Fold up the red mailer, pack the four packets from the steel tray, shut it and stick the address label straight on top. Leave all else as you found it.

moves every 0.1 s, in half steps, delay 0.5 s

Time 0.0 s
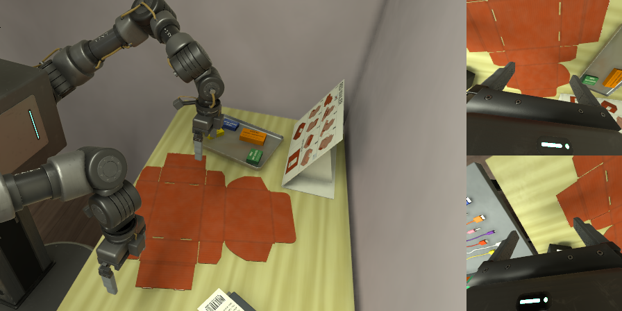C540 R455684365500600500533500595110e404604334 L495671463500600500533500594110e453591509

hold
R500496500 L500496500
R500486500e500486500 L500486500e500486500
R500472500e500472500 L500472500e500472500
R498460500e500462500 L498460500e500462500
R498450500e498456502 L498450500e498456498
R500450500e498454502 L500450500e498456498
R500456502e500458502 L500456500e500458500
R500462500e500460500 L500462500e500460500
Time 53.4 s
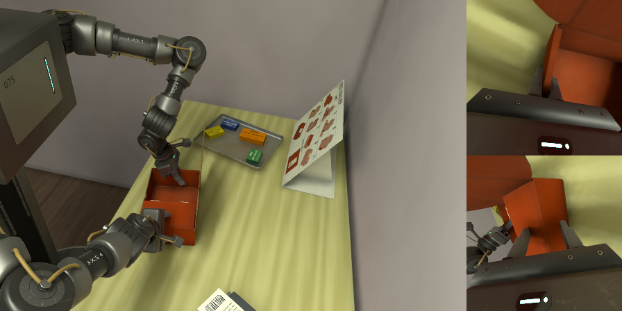C540 R470710418524573564499566425060e437633319 L476723477543590500498501400009e477624517

R514538474450504484500
R512532470462502488482
R506518472480502494500
R504506480492502498474
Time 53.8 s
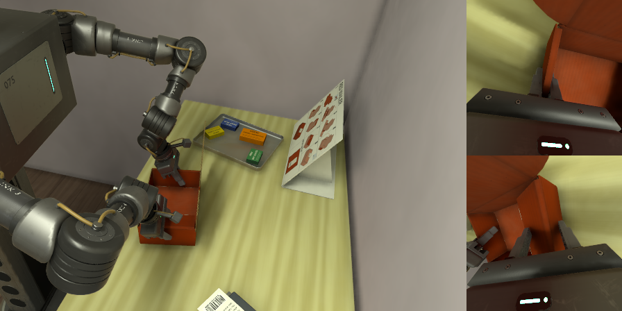C540 R472715420534588532500535406055e453627340 L476723477544590500499501400009e477624517

R502506486
R502506492
hold
hold
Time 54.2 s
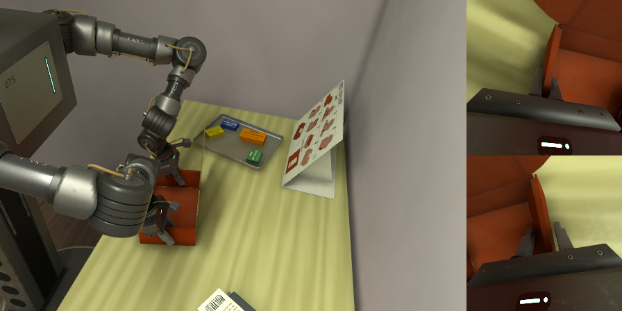C540 R474722417543590503499503400032e459626364 L476723476543590500499500400009e477624517

hold
hold
R502512494492500502500
R502516494482502502500
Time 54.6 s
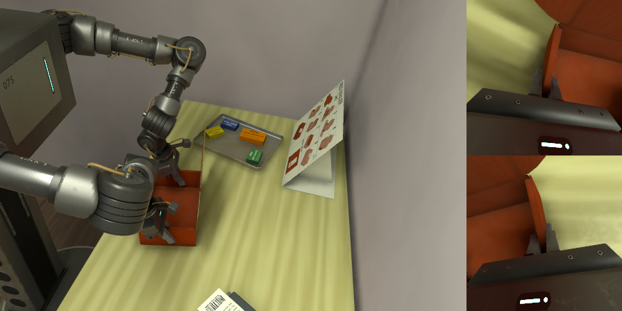C540 R474722415544590501499501400009e459626365 L476723476544590500499501400009e477624517

R502520492478502502500
R502524492478502502509
R504528488474504502500
R504532488472504502500
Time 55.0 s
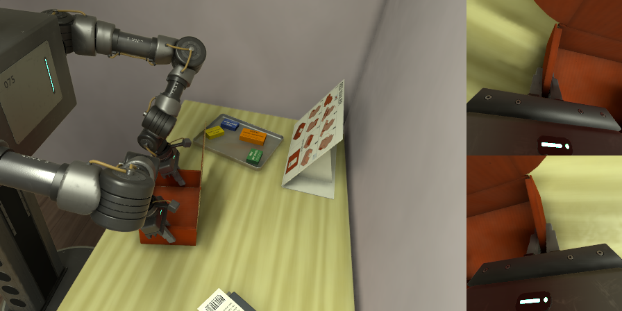C540 R474722416544590500499500400009e459626366 L476723477544590500499501400009e477624517

R504532490480502502509
R504532492486504502509
R504532492490504502509
hold
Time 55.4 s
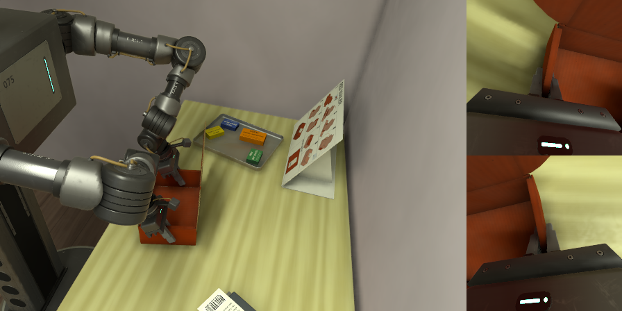C540 R474722415545589496500495400010e460626369 L476723477544590501499501400009e477624517

R504530494494502500509
hold
R504528494494504500509
hold
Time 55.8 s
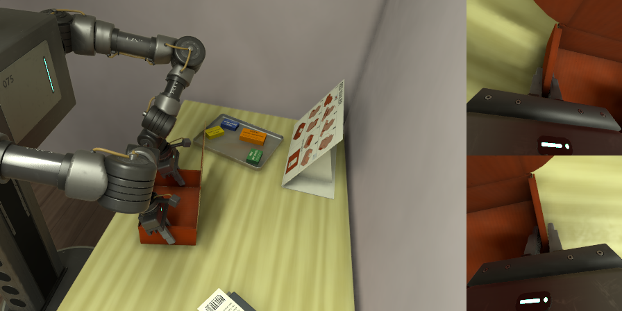C540 R474722415544589488500486401016e460626376 L476723477544590501499501400009e477624517

hold
R504526494
R504532494
R506534494
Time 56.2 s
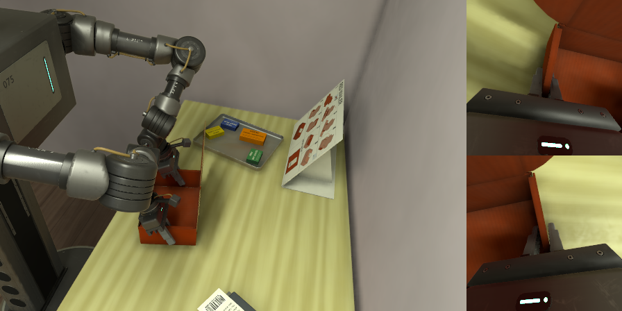C540 R474723415544589487500485401018e460626377 L476723477544590501499501400009e477624517

R506538494496502500509
hold
hold
hold
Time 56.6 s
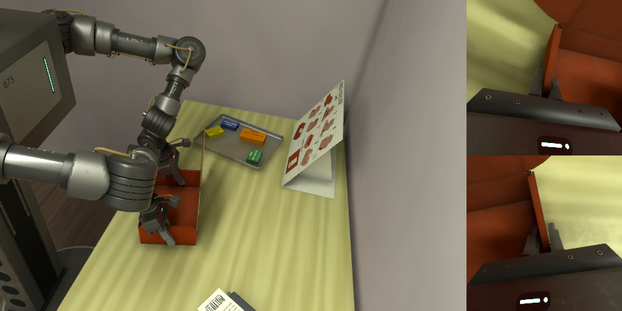C540 R474723415544589486500484401019e460627377 L476723477544590501499501400009e477624517

hold
hold
R508530494496502496510 L498504500510502500500
R508528496498502496500 L496506504520502500500
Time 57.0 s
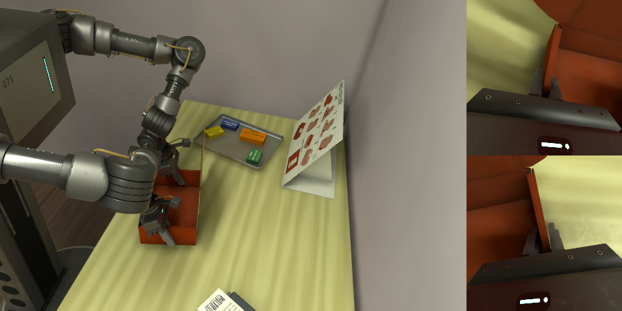C540 R474724415543589486500484401019e460628377 L476723477544590501500501400009e477624517

R506520496506504496500 L498510504522502500500
R506508498516504494497 L500514504522500500500
R506496500520504492497 L502518504522498500509
R504490500522502492500 L504524506526498500500
R502492498
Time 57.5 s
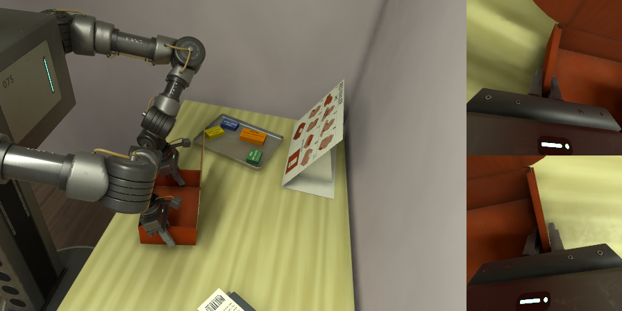C540 R474725415542590486501484401019e460628376 L476723477544590502500503400009e478624515

R504496498506500498497e500492488 L504524506514498502509
hold
L504524508510498502509
hold
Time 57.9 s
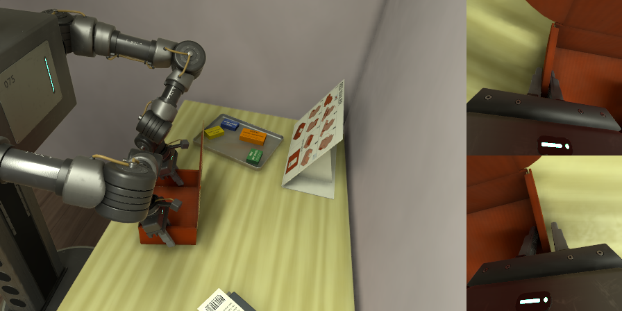C540 R474724415542591494500494400022e460627370 L475723477544590506499508400012e478624509

hold
hold
hold
hold
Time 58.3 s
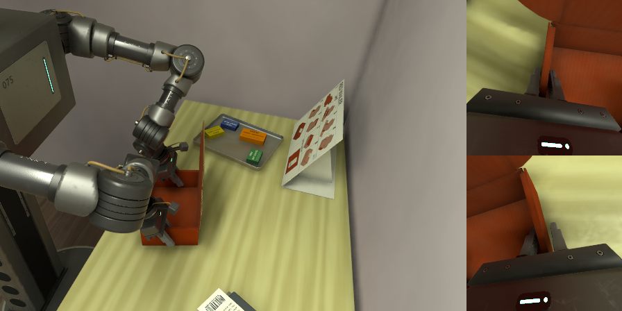C540 R474723415544590500499500400022e459626365 L475723477544589512499514401016e478625503

hold
R506504502
R508504504
hold
L506522508506498500509
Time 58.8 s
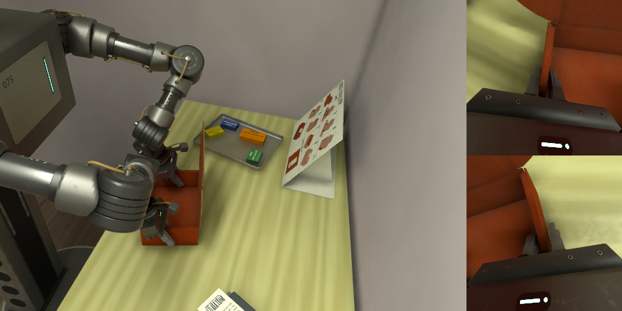C540 R474723415544590500499501400021e459626365 L475723477544589513499516401017e478625502

hold
hold
hold
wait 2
L506528508
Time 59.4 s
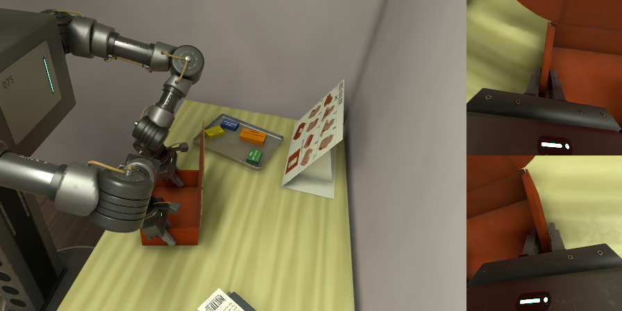C540 R474723415544590500499501400021e459626365 L475723477544589514499516401017e478625502

L506534508
L508538508
L508542508
L508542508506498500500
L506504502500500500500
hold
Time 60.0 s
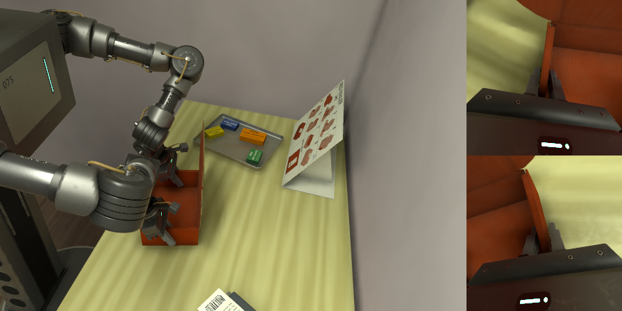C540 R474723415544590500499501400021e459626365 L475724477544589514498516401018e478625502

hold
hold
hold
R508500500500496500500 L502504500504500498511
